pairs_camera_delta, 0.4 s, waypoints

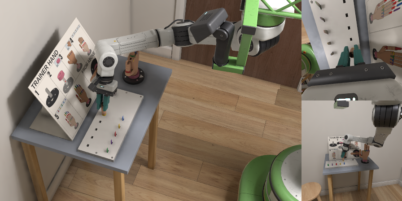R -195 24 2029, -12 84 53, -95 -26 19, 17. Base. Camera 1641, 3 -65 -76

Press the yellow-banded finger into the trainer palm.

position x=+5 y=-29 z=-24 grip=-7 | base forward=+0 left=+0 turn_left=+0.0
